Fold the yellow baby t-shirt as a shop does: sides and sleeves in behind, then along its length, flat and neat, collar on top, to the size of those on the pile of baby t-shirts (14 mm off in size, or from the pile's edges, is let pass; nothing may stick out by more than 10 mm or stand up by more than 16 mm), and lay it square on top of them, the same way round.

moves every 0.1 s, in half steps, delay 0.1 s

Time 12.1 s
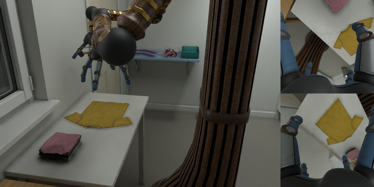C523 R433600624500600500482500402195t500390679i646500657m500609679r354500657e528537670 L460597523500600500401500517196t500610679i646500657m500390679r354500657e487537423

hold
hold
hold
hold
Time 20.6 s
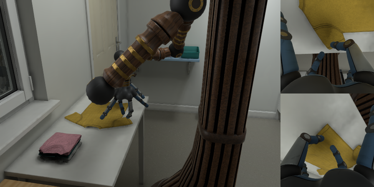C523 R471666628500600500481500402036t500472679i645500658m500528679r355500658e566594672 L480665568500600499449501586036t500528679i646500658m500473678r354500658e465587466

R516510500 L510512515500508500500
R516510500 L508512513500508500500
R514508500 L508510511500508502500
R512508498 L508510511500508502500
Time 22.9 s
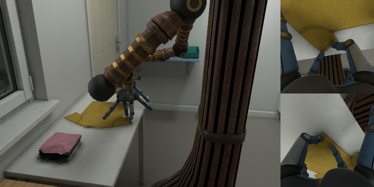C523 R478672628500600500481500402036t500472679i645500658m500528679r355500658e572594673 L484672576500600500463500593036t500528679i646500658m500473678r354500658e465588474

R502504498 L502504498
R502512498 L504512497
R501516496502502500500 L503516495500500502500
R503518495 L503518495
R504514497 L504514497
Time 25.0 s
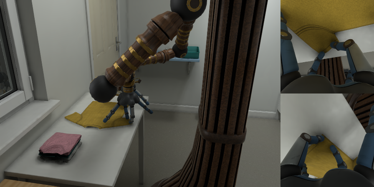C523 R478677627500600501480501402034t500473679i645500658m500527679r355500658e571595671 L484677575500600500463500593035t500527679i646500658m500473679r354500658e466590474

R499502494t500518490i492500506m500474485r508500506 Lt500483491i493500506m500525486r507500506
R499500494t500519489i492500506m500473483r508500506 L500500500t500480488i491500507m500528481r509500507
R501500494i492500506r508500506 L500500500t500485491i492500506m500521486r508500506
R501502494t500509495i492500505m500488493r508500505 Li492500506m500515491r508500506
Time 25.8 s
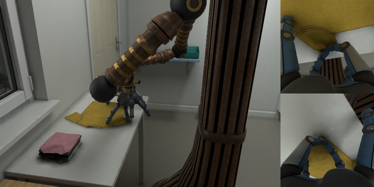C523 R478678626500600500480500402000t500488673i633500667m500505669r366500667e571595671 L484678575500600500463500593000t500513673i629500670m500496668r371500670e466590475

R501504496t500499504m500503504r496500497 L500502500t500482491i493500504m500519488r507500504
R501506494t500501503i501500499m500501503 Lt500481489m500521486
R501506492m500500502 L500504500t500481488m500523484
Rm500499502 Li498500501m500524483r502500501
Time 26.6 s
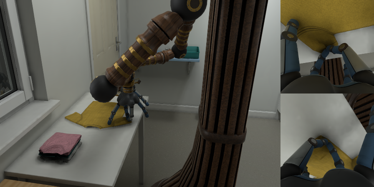C523 R478677624500600501480501402000t500490678i646500657m500508678r354500658e570596670 L484678576500600500463500593000t500510675i619500676m499495672r381500676e466590475

R501504496m500496503 Li498500501r502500501
Rm500496502 Li498500501r502500501
R502506500t500505498i499500501m500494497
R502506500t500515491i495500504m500483487r504500503
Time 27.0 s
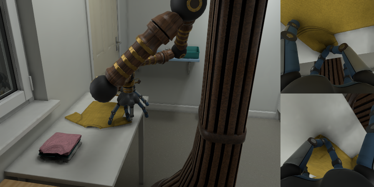C523 R477677624500600500480500402000t500487680i646500657m500502680r354500658e570596670 L484678576500600500463500593000t500510676i617500677m499495672r383500677e466590475

Rt500524485i493500506m500470476r507500506
Rt500527481i492500506m500464470r508500506
Rt500526482i492500506r508500506
Ri492500506r508500506
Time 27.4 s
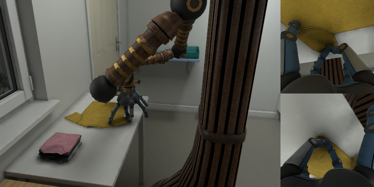C523 R477677624500600500480500402000t500490679i639500663m500503679r360500663e570596670 L484678576500600500463500593000t500510676i616500677m499495672r385500677e466590475

Ri492500505r508500505
Ri492500505r508500505
Ri492500505r508500505
Ri492500505r508500505
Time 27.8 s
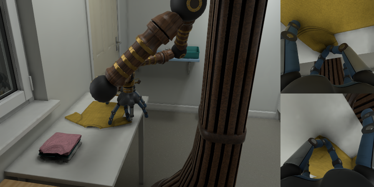C523 R477677624500600500480500402000t500490679i629500669m500503679r371500670e570596670 L484678576499600500463500593000t500510676i616500677m499495672r385500677e466590475

R504500499i492500504r509500505 L502498500
R504496499i491500504 L502492500
R504488497r504500502 L504486497m501523482
R504482497i496500502r503500501 L504480497
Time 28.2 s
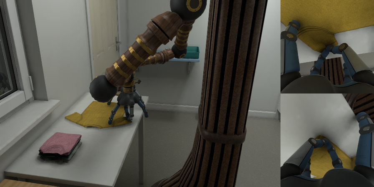C523 R478677624500600500480500402000t500490679i619500675m500503679r380500675e570596671 L484677576500600500463500593000t500510676i616500677m499496672r385500677e466590475

R506480497500498500500r503500501 L506476497
R506482497r503500501 L506478497
R504486497 L504484497
R502490498 L502488498
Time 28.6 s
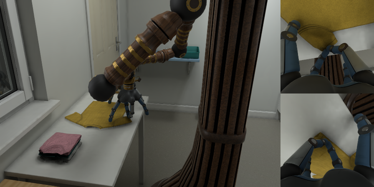C523 R478673624500600500481500402000t500490679i615500677m500503679r384500677e570594672 L485673576499600500463500593000t500510676i616500677m499496672r385500677e465588475

Rm500466470
hold
Rt500524483i499500501m500468471r501500500
Rt500518487i492500503m500475479r508500503
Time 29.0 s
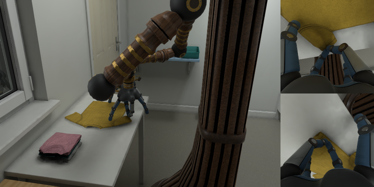C523 R478672624500600500481500402000t500490678i615500677m500503678r385500677e570594672 L485671576500600500463500593000t500510676i616500677m499496672r385500677e465588475

Rt500514490i493500503m500480483r507500503
R502498498500498500500t500504494i507500497m500492490r493500497
R502498500500494500500t500489500i522500489m500512499r473500486
R502498500500490500500t500481502i531500482m500522502r472500485
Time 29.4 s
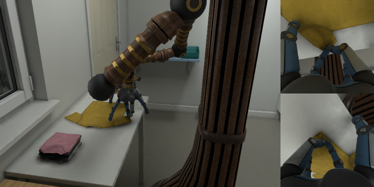C523 R478672624500600500482500402000t500491676i612500679m500505677r389500679e570594672 L485671576500600500463500593000t500510676i616500677m499496672r385500677e465588475

R500498500500486500500i523500485m500521504r477500484
R500498500500480502500t500492502i514500489r488500490
R500500502500476502500i507500494m500505501r492500493
R501500504500474500500t500501500m500501500e488486516
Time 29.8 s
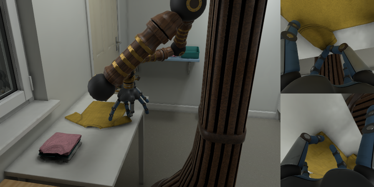C523 R478672624500600500493500400033t500473678i642500661m500526679r358500661e569592675 L485671576500600500463500593000t500510676i616500677m499496672r385500677e465588475

R501498504500472500500m500499500
R499498504500470500500
R499498504500468500500t500501500
R501498504500466500500m500499500
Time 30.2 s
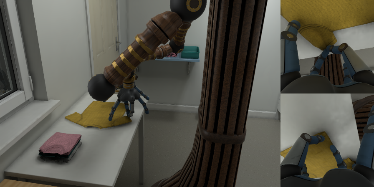C523 R478672626500600500514500401033t500474679i646500657m500526679r354500657e566587679 L485671576500600500463500593000t500510676i616500677m499496672r385500677e465588475

R501498504500466500500t500501500
R501500504500464500500t500501500m500498500
R501500504500464500500
R499500504500464500500e482476517
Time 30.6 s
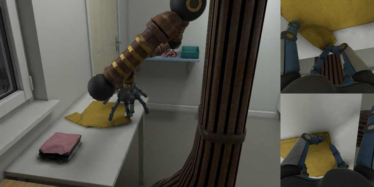C523 R478672627500600500540500408030t500475679i646500657m500525679r354500657e562581685 L485671576500600500463500593000t500510676i616500677m499496672r385500677e465588475

R499500504500466500500
R499502504500466500500
R501502504500468500500
R501502504498470500500
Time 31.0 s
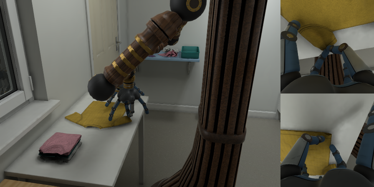C523 R477673628500600500563500423029t500475679i646500657m500524679r354500657e557575689 L485671576500600500463500593000t500510676i616500677m499496672r385500677e465588475

R501502504500472500500
R500502502500476500500
R500502502500478500500
R500504502500482502500
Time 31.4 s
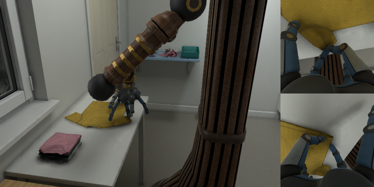C523 R477674629500600500578500438029t500475679i646500657m500524679r354500657e554570691 L485671576500600500463500593000t500510676i616500677m499496672r385500677e465588475

R502504500500486502500
R502502500500490500500
R502500498500494500500
R502498498500498500500
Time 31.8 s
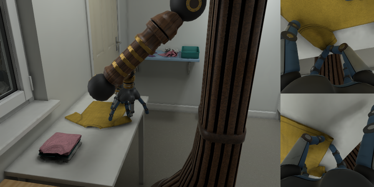C523 R477675630500600500585500447029t500475679i646500657m500524679r354500657e552568693 L485671576500600500463500593000t500510676i616500677m499496672r385500677e465588475

hold
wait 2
R500500500
R500502500
R500504498
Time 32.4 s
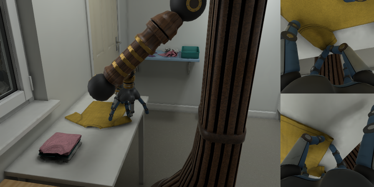C523 R477675630500600500586500448029t500475679i646500657m500524679r354500657e551567693 L485671576500600500463500593000t500510676i616500677m499496672r385500677e465588475

R500504498
R502502498
R502502498
R502502498
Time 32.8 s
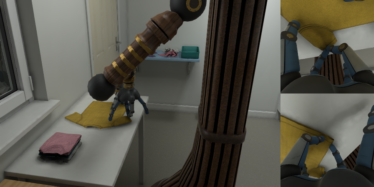C523 R476676630500600500586500448029t500475679i646500657m500524679r354500657e551568692 L485671576500600500463500593000t500510676i616500677m499496672r385500677e465588475

R502502498
R502502498
R502504498
hold
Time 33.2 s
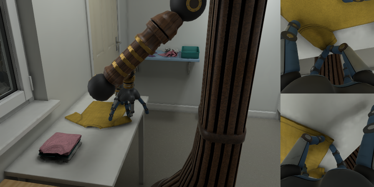C523 R477677630500600500585500448029t500475679i646500657m500524679r354500657e551568692 L485671576500600500463500593000t500510676i616500677m499496672r385500677e465588475

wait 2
R502502498t500500501
hold
R502504498m499501500
Rm500499500
R502504498t500504498i498500501m500493497r503500502
R500504500t500509495i495500504m500485493r507500506
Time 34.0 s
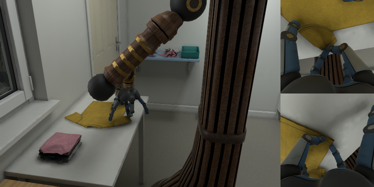C523 R476677630499600500586501448026t500477678i646500658m500523678r354500657e551568692 L485671576500600500463500593000t500510676i616500677m499496672r385500677e465588475

Rt500515492i492500506m500477487r508500506
R498502500t500518489i492500506m500474482r508500506
Rt500515491i492500506m500480486r508500506
R498500500i492500506m500482487r508500505
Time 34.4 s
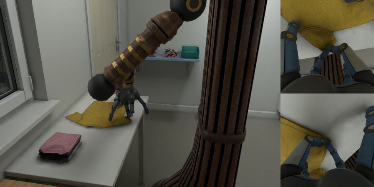C523 R476678631500600500586500448000t500489672i637500664m500507670r363500665e551569692 L485671576500600500463500593000t500510676i616500677m499496672r385500677e465588475

R498502500i492500505r508500505
R498504500t500514491i492500505m500481486r508500505
R498504500i492500505r508500504
R498506500i492500505m500480486r508500504
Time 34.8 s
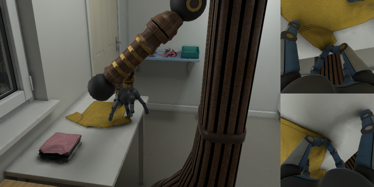C523 R475679631500600500585500448000t500489673i628500671m500507670r373500671e550569692 L485671576500600500463500593000t500510676i616500677m499496672r385500677e465588475

Ri491500504r507500504
Ri493500503
Ri495500502r505500503
Rm500480486r505500503
hold
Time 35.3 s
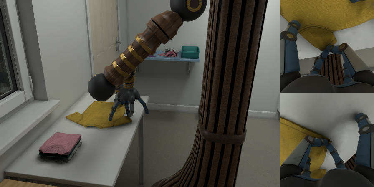C523 R475679631499600500586500448000t500489673i618500676m500507671r380500675e550569692 L485671576500600500463500593000t500510676i616500677m499496672r385500677e465588475

Rt500514491i498500501
R502504498
R504496497 L504498497
R506490497 L506500497
R510486497t500515490m500479485 L508500497
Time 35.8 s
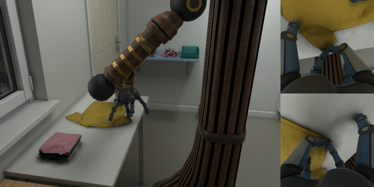C523 R475678631499600500585500448000t500489674i616500677m500507671r383500676e550569692 L485671576500600500463500593000t500510676i616500677m499496672r385500677e465588475

R514484496 L512500496
R517490495 L515500494
R519496495 L517500493
R521498495 L517500495
